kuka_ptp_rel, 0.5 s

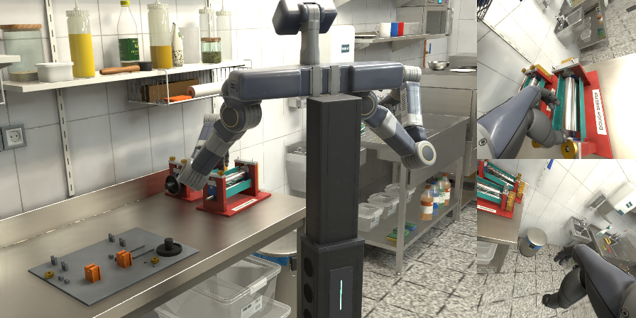R joints 99 52 -31 115 74 -116 -14, 280 -462 362, 0 0 -100, 100 0 0, 70, tips 15 4 124, 24 89 126, 6 89 125, -10 41 65, -22 39 59. L joints 30 44 -53 88 35 -76 4, 569 112 198, -1 0 -100, -90 45 0, 50, tips 15 -14 124, 23 -80 126, 6 -79 125, -10 -40 66, -21 -39 60. Torso joints 785. Base. Camera -1357 741 768, 91 -33 -26, -35 -94 -3

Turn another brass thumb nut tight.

R: PTP_REL {A1 -0.17, A2 0.02, A3 -0.15, A4 -0.16, A5 -0.21, A6 0.14, A7 0.00}
R: GRIP(70.3)
L: PTP_REL {A1 9.67, A2 -7.15, A3 -1.25, A4 13.51, A5 -1.07, A6 -7.07, A7 -2.77}
L: GRIP(42.2)
L: SET_thumb({thumb_x 0.6, thumb_y -2.3, thumb_z 0.0})
L: SET_index({index_x 0.0, index_y 1.9, index_z 0.0})
L: SET_middle({middle_x 0.9, middle_y 0.5, middle_z 0.0})
SET_base({forward -0.4, left 0.0, turn_left 0.01})
